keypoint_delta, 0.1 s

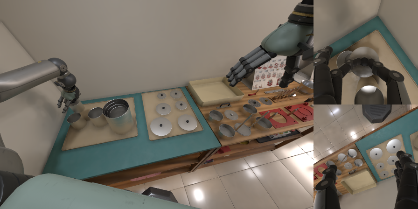R 311 203 287, 0 100 0, -98 0 18, 126, tips 0 -75 145, 23 74 147, 0 74 147, -23 74 147. L -565 542 529, -45 87 21, 43 1 90, 12, tips 0 13 144, 23 -78 145, 0 -17 146, -23 -89 140. Base. Camera 752, 0 74 67, 100 0 0

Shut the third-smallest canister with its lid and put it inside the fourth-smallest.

R500500499501500501501500501t500500500 L512501483492501482504501503t500474486i500499500m500540476r500500500 B500500500
